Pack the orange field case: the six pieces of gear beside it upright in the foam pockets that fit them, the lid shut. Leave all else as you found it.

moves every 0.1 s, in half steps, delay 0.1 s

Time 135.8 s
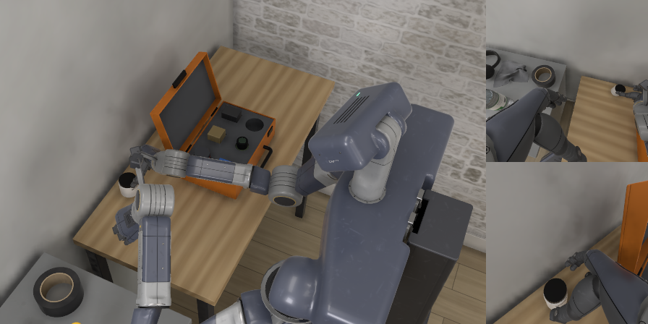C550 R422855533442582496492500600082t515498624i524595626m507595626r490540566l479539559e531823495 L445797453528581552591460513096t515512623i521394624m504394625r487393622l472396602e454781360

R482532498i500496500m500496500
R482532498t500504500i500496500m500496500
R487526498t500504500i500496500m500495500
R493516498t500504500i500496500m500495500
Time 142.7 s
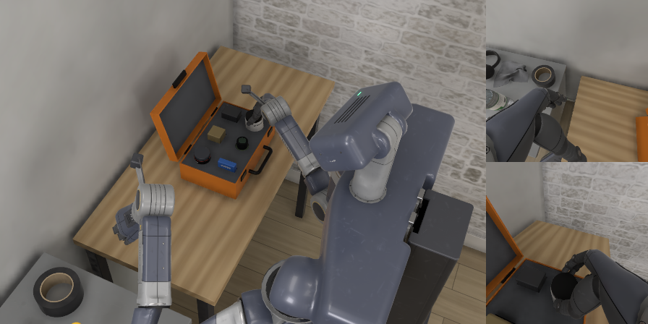C550 R513850585454586522543500590049t515514625i524576626m507579625r490543556l478542551e563836487 L445797453528581552591460513096t515512623i521394624m504394625r487393622l472396602e454781360

R505508496504500505500
R506508498501500504500
R504508499
R501508497
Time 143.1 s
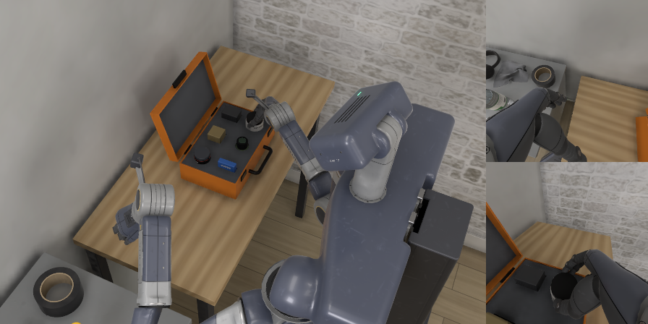C550 R513852585451584523543500590049t516514625i524576626m507578625r490543556l478542551e565836485 L445797453528581552591460513096t515512623i521394624m504394625r487393622l472396602e454781360

R501506497
R501506497
hold
hold
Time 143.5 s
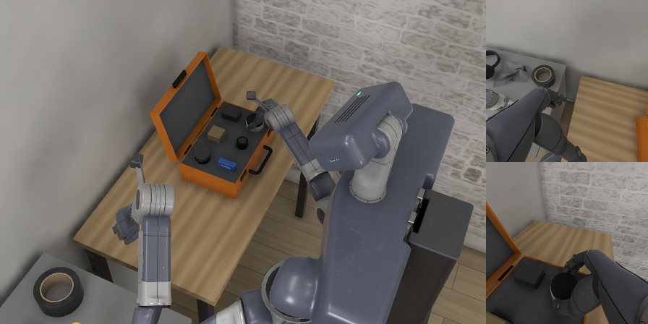C550 R513854585451584523543500590049t516514625i524576626m507578625r490543556l478542551e565836484 L445797453528581552591460513096t515512623i521394624m504394625r487393622l472396602e454781360

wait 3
R501500497
Rt500520497
hold
hold
R501498497t500511499i499495499m500494499
R501494497t500501500i500499500m500499500
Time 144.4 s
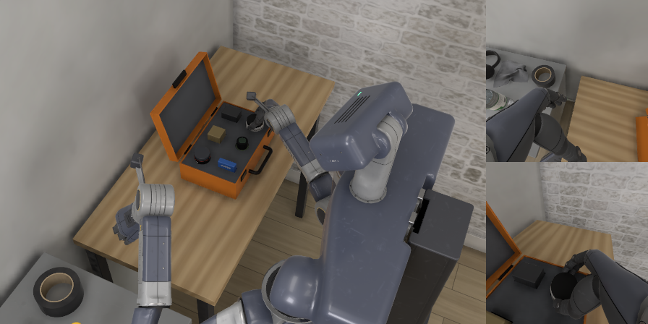C550 R513854585451584523543500590049t516514625i524576625m507578625r490543556l478542551e565836484 L445797453528581552591460513096t515512623i521394624m504394625r487393622l472396602e454781360

R500484500t500499500i500501500m500501500
R502472499t500498500i500503500m500503500
R502458499t501497500i500504500m500504500
R499450498500498500500t500494500i500509500m500507500r500499502l500499501
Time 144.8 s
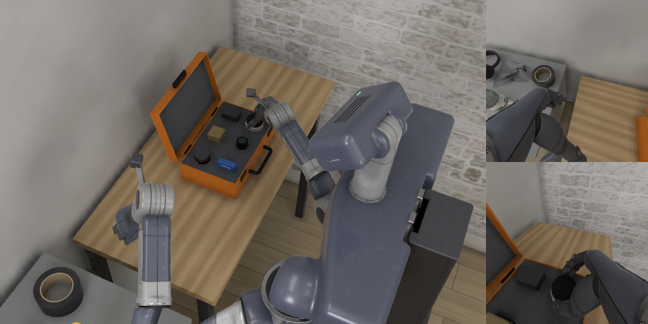C550 R513849585451584523543500590054t516511625i524579626m507581625r490543556l478542551e564836486 L445797453528581552591460513096t515512623i521394624m504394625r487393622l472396602e454781360

R488436502499488496500t500492500i500511500m500508500r500497503l500499504
R477430506497478492500r500497505l501498506
R467434510499472490500r500499506
R464442511498468488500l500500502
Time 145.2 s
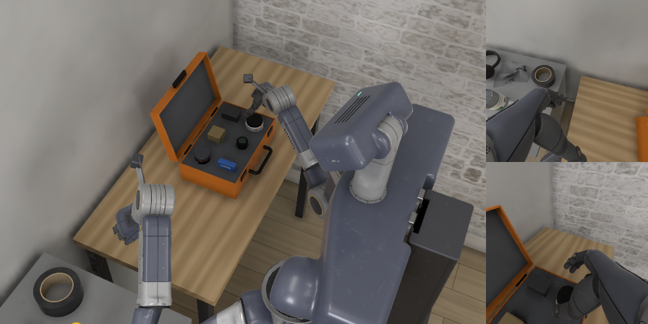C550 R508835586453587515530499595071t516504625i524590626m507589625r490540561l478539556e559833496 L445797453528581552591460513096t515512623i521394624m504394625r487393622l472396602e454781360

R464446511498466488500r500501503l500500502
R465446508498466488500r500500502e481468564
R462448507500466487500r500500502l501499502
R463450509502468487500l501500501
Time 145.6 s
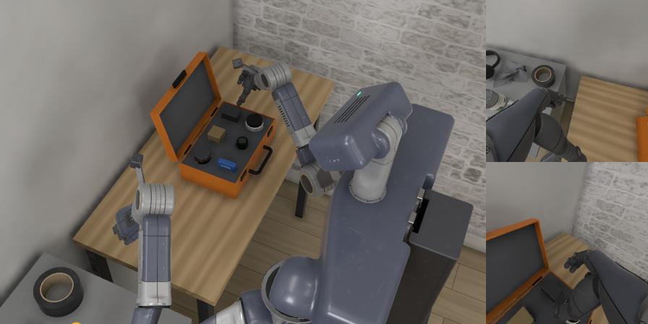C550 R500823588459591502504499600072t516503625i524590626m507589625r490541565l478539558e554826510 L445797453528581552591460513096t515512623i521394624m504394625r487393622l472396602e454781360

R460452508502468489500r500500501l501500501
R460454508502466489500l500500501
R460456508502466489500
R460456508503468490500t499501500
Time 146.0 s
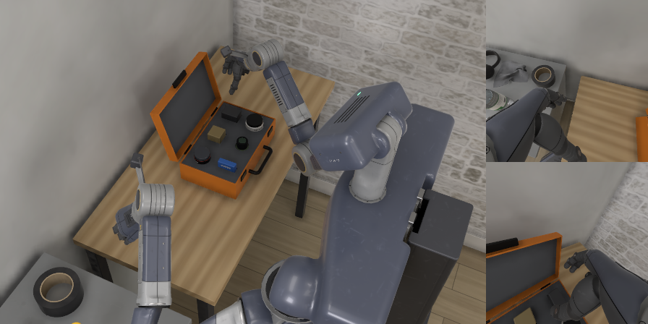C550 R491813590469595494478499597072t516503625i524590626m507589625r490541566l479539559e549816521 L445797453528581552591460513096t515512623i521394624m504394625r487393622l472396602e454781360

R460458506505468490500
R458462507505468490500
R455466505507468489500
R453470506507466491500
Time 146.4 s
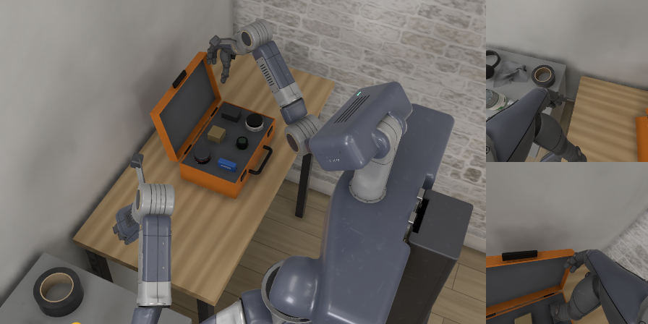C550 R481805592479597491454498589071t515504625i524590626m507589625r490541566l479539560e544805528 L445797453528581552591460513096t515512623i521394624m504394625r487393622l472396602e454781360

R453476504507466491500
R455482504507468491500
R454490502510468492500
R454496497511468494500
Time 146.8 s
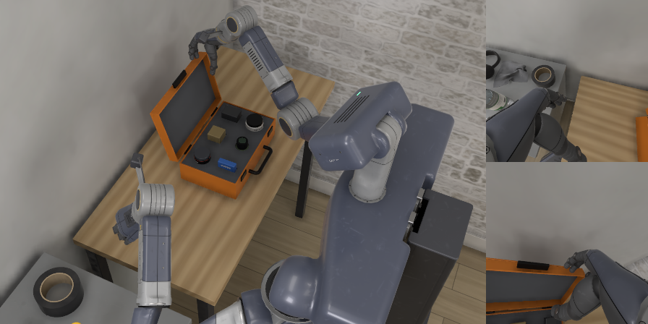C550 R470802593489599493432498573071t515504625i524590626m507589625r490541566l479539560e539795532 L445797453528581552591460513096t515512623i521394624m504394625r487393622l472396602e454781360

R456504490511468494500
R461510486511468494500
R469516484509468495500
R472516482509472495500
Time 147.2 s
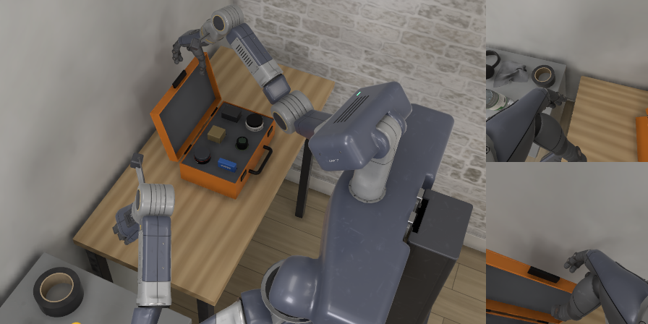C550 R462804591495600498416497554071t515504625i524590626m507589625r490541566l479539560e535791532 L445797453528581552591460513096t515512623i521394624m504394625r487393622l472396602e454781360

R479514484508480497500
R489510487506486498500
R497506492
R501500496501498502500
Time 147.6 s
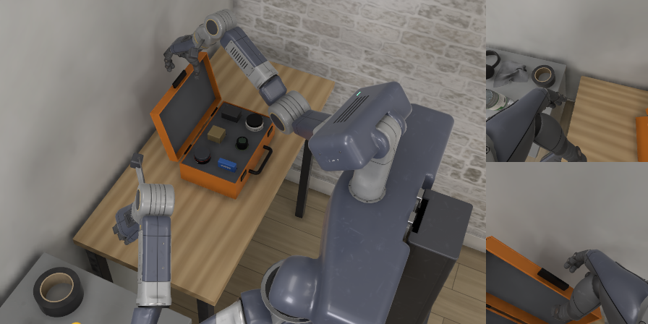C550 R458807589497600502410497544071t515504625i524590626m507589625r490541566l479539560e534791532 L445797453528581552591460513096t515512623i521394624m504394625r487393622l472396602e454781360

hold
hold
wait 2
R501496497
hold
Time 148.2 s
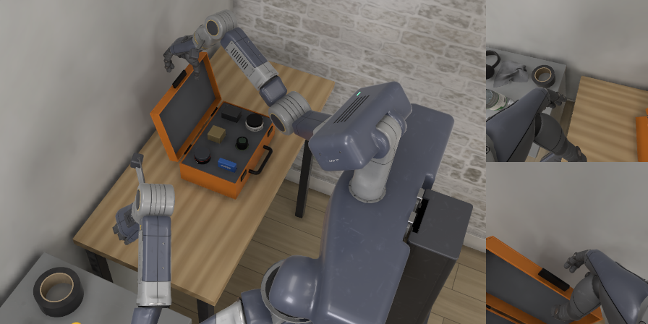C550 R458807589496600502410496543071t515504625i524590626m507589625r490541566l479539560e534792532 L445797453528581552591460513096t515512623i521394624m504394625r487393622l472396602e454781360

hold
R503498497
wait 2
R505516496497500491500t500504500i500496500m500495500
R507532495492500484500
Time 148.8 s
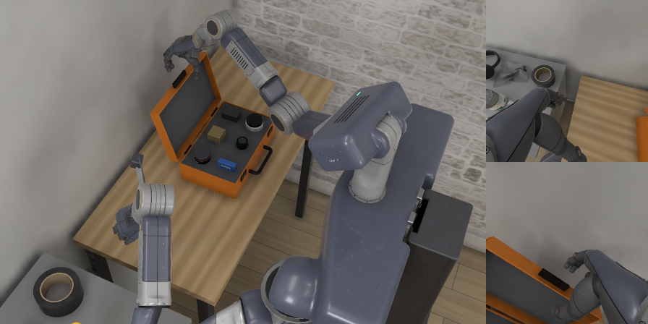C550 R458807589497600501410497544071t515504625i524590626m507589625r490541566l479539560e533791532 L445797453528581552591460513096t515512623i521394624m504394625r487393622l472396602e454781360

R510532492493500487500i500496500
R516524490497500492500t500501500i500499500m500499500
R529506485t500507500i500497500m500496499r500500499l500500499
R540488481t500501500i500499500m500499500r500499500l501500500
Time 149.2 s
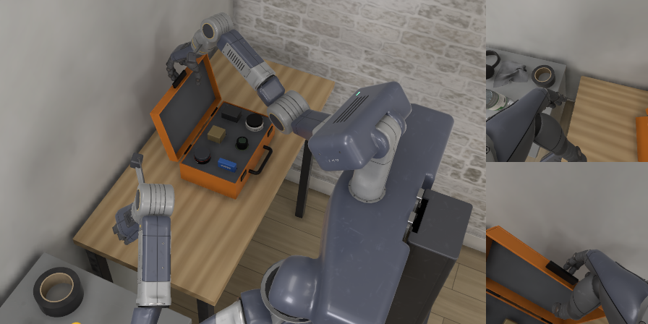C550 R461814587506600497410507543063t515507625i524586626m507585625r490541566l479539560e534793531 L444797453528581551591460513096t515512623i521394624m504394625r487393622l472396602e454781360

R545482478499500498500t501507500i499496500m500495499r500500499l500500499
R545482478t500499500i500499500m499500500r500500501l500500501e523516505
R545484478497500497500
R547488477i500501500
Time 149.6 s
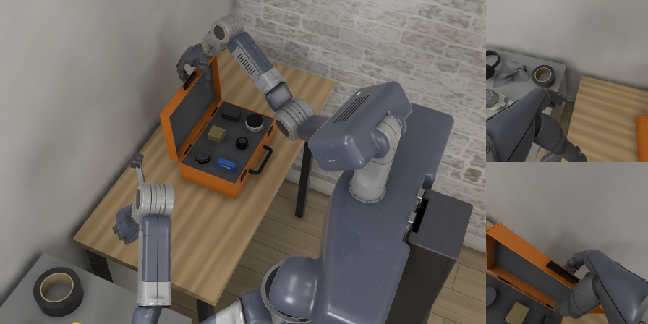C550 R471810583507600497410508543057t515512625i524584626m506584625r490540566l478539559e540798531 L445797453528581552591460513096t515512623i521394624m504394625r487393622l472396602e454781360

R545490478499500496500m500501500
R543494478
R534496483501500502500
R525500487503500508500m500499500
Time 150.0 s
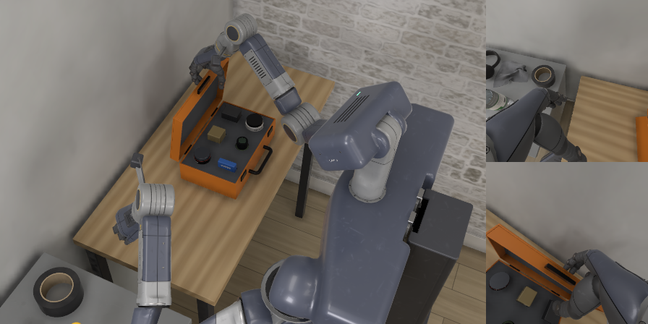C550 R480809578509600496410509543060t515510625i524585626m506585625r490540566l478539560e544803530 L445797453528581551591460513096t515512623i521394624m504394625r487393622l472396602e454781360

R530508483505500515500
R543514478510500522500
R559524470512498528500
R571534466513498529500
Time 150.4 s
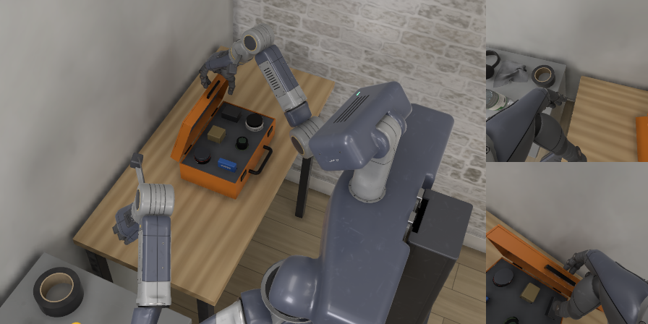C550 R487811575495600503410494543060t515510625i523585626m506585625r490540566l478539560e553817522 L445797453528581551591460513096t515512623i521394624m504394625r487393622l472396602e454781360

R573546466515500531500
R568556465516500533500
R563564467514500533500
R556568472513500531500
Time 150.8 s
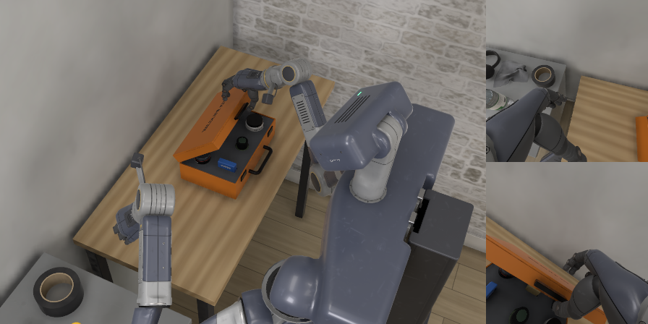C550 R502822568470594515415467541061t515509625i523585626m506584625r490540566l478539560e566834496 L445797453528581551591460513096t515512623i521394624m504394625r487393622l472396602e454781360

R546572475512498528500
R538572480511498526500
R529568485509500520500
R519560489508500516500
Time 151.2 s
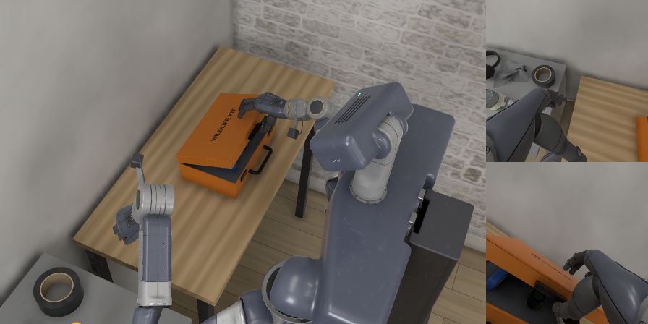C550 R511838563451584523424446537062t514508625i523584626m506584625r490540566l478539560e570838474 L445797453528581551591460513096t515512623i521394624m504394625r487393622l472396602e454781360

R513550493506500511500t501503499
R509540495504500505500
R509530495500500500500
R511522494499500496500t501503500
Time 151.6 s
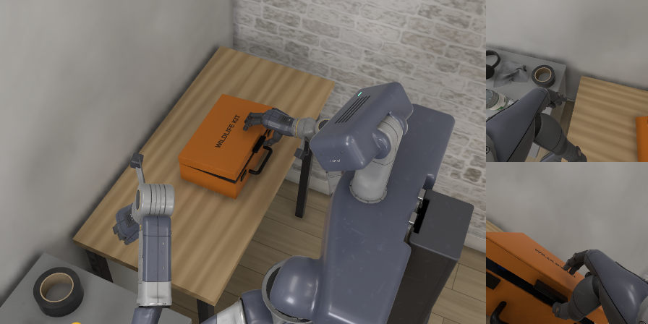C550 R514848562446580526428440535061t515508624i523584626m506584625r490540566l478539560e571837468 L445797453528581551591460513096t515512623i521394624m504394625r487393622l472396602e454781360

R521508488495500491500t501503500
R533498484493500486500t501501501
R531502485493500486500t500499501
R524508489493500487500
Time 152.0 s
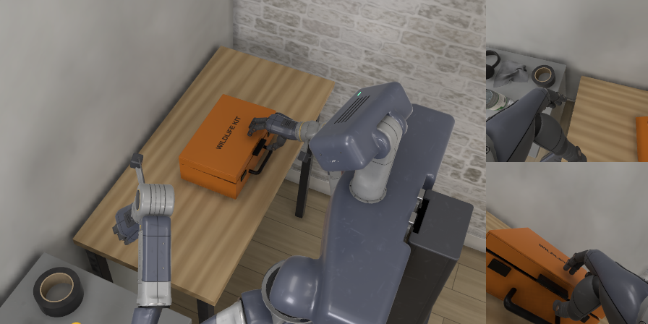C550 R519850560452585523424447537059t516511624i523584626m506584625r490540566l478539560e571837467 L445797453528581552591460513096t515512623i521394624m504394625r487393622l472396602e454781360

R513512495497500491500
R506512498498500494500
R501512497
R502514499
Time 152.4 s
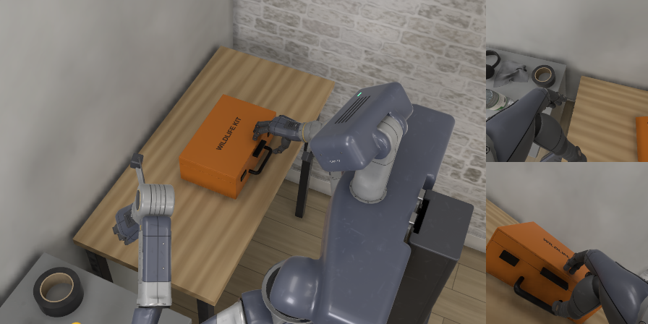C550 R521852559457588521421452538061t515510625i523585626m506586625r490540566l478539560e571837467 L445797453528581552591460513096t515512623i521394624m504394625r487393622l472396602e454781360

R502514499m501498501
hold
Ri500498500m501496501
Rm500495501
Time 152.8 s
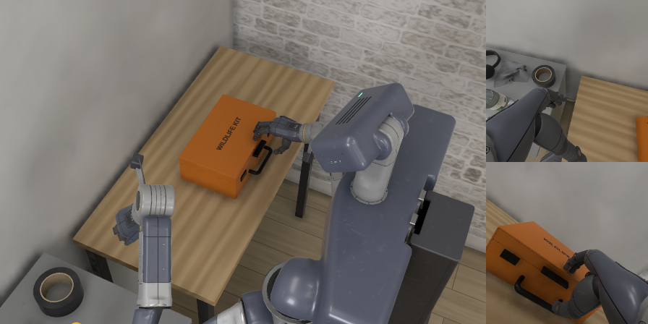C550 R522853559456587522422451538062t515509625i524586625m507587625r490540566l478539560e571837467 L445797453528581552591460513096t515512623i521394624m504394625r487393622l472396602e454781360

R499506498
R501482497i500497500m500494501
R507452495497498499500
R520422491501500504500i500499500m500499500
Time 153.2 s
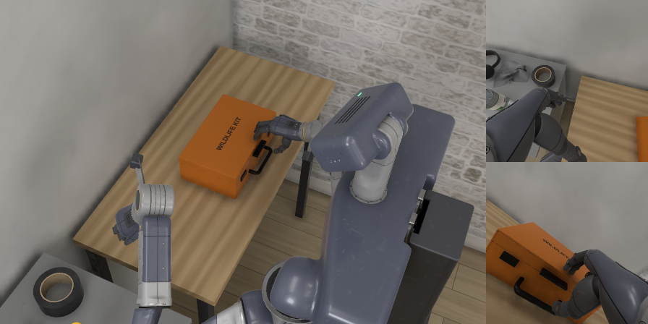C550 R522848558457588521421452538058t515509625i524583625m507582626r490540566l478539560e571838468 L444797453528581551591460514096t515512623i521394624m504394625r487393622l472396602e454781360

R534410483502500506500i500501500m500502500
R541414479502500506500
R543426478502500506500
R538446482501498504500
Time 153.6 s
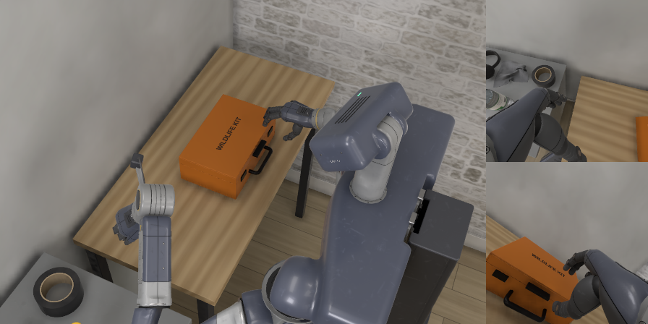C550 R530829554453585523423448537059t515509625i524584625m507584626r490540566l478539560e570838470 L445797453528581552591460513096t515512623i521394624m504394625r487393622l472396602e454781360

R529462487
R516480492
R506494498
hold
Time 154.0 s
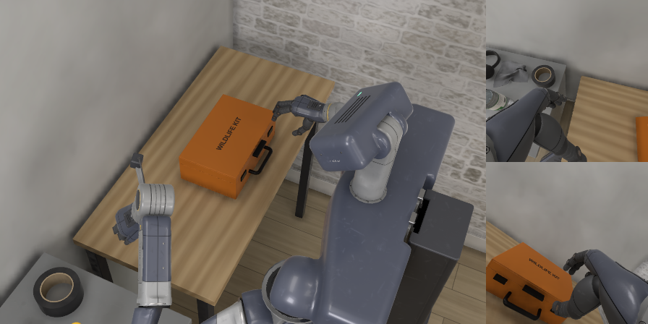C550 R534824552453585523423447537059t515509625i524584625m507584626r490540566l478539560e570838473 L445797453528581552591460513096t515512623i521394624m504394625r487393622l472396602e454781360

hold
hold
hold
R502500499
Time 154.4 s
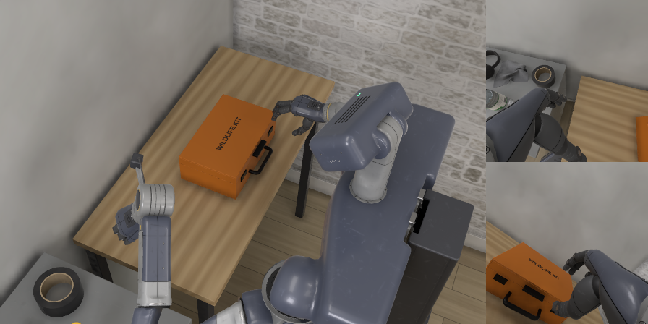C550 R534824552453585523423447537059t515509625i524584625m507584626r490540566l478539560e570838473 L445797453528581552591460513096t515512623i521394624m504394625r487393622l472396602e454781360

hold
R502500499
hold
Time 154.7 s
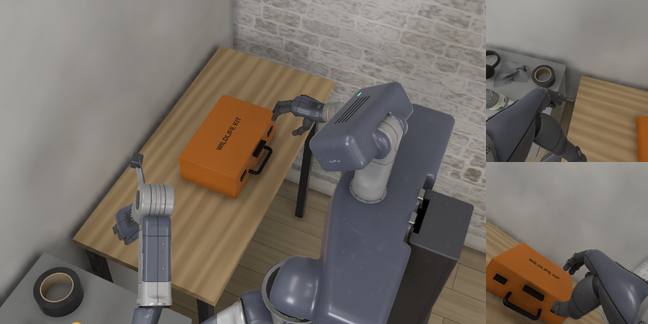C550 R534824553453585523423447537059t515509625i524584625m507584626r490540566l478539560e570838473 L445797453528581552591460513096t515512623i521394624m504394625r487393622l472396602e454781360

hold
hold
hold
hold
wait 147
done
